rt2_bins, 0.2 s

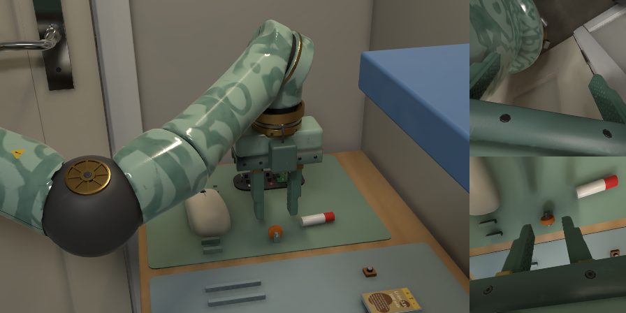R 368 -654 835, 1 0 -100, 46 -89 1, 35. L 18 252 527, 7 0 -100, 32 95 2, 110. Camera -280 -809 1256, 84 28 -46, 30 -95 -2

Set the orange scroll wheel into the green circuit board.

0 128 128 127 128 128 128 180 128 128 128 128 128 128 0
